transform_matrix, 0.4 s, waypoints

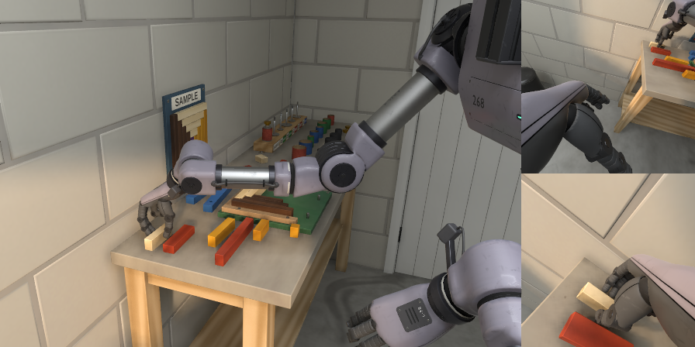R 668 -338 871, 0 0 -100, 92 -40 0, 30, tips 15 24 125, 22 69 125, 5 69 126, -11 40 66, -27 38 59. L 236 68 930, -19 -63 -75, -96 -5 28, 96, tips 15 12 123, 26 -105 124, 5 -106 125, -16 -106 122, -40 -102 103. Base. Camera 483 610 1387, -6 -93 -36, -100 6 2
right matrix: 0.403 0.915 -0.002 0.668 0.915 -0.403 0.003 -0.338 0.002 -0.003 -1.000 0.871; gripper: 0.030; thumb: 0.015 0.024 0.125; index: 0.022 0.069 0.125; middle: 0.005 0.069 0.126; ring: -0.011 0.040 0.066; little: -0.027 0.038 0.059
left matrix: 0.221 -0.957 -0.187 0.236 -0.772 -0.054 -0.634 0.068 0.596 0.285 -0.751 0.930; gripper: 0.096; thumb: 0.015 0.012 0.123; index: 0.026 -0.105 0.124; middle: 0.005 -0.106 0.125; ring: -0.016 -0.106 0.122; little: -0.040 -0.102 0.103
base: 0.000 0.000 0.000

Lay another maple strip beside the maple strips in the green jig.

right matrix: 0.407 0.913 -0.001 0.668 0.913 -0.407 -0.002 -0.338 -0.002 0.000 -1.000 0.870; gripper: 0.024; thumb: 0.015 0.029 0.125; index: 0.022 0.067 0.125; middle: 0.005 0.066 0.125
left matrix: 0.221 -0.957 -0.187 0.236 -0.772 -0.054 -0.634 0.068 0.596 0.285 -0.750 0.930
